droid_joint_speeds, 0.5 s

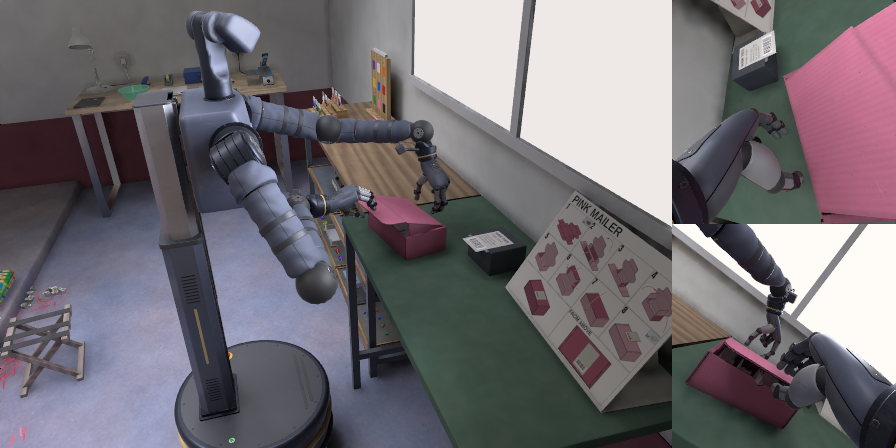R joints 27 37 -84 136 -49 -82 78, 412 -49 914, 70 12 -70, 69 12 71, 21, tips 15 28 124, 21 65 125, 4 65 126, -13 65 121, -27 66 109. L joints 68 8 -63 53 70 -76 -26, 630 17 868, -16 21 -96, -40 88 26, 60, tips 18 -9 124, 23 -85 125, 6 -85 125, -10 -40 66, -22 -39 60. Torso joints 683. Base. Camera 55 -1359 1601, 18 86 -47, 97 -23 -6

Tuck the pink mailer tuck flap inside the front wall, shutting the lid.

[-0.03, 0.02, -0.04, 0.00, -0.13, 0.02, 0.04, 0.79, 0.000, 0.003, 0.000, 0.000, 0.000, 0.000, 0.000, 0.000, 0.000, 0.000, 0.000, 0.000, 0.000, 0.000, 0.000, 0.01, 0.00, 0.01, 0.00, 0.00, -0.01, 0.00, 0.37, 0.000, 0.000, 0.000, 0.000, 0.000, 0.000, 0.000, 0.000, 0.000, 0.000, 0.000, 0.000, 0.000, 0.000, 0.000, 0.000, 0.000, 0.000, 0.000]
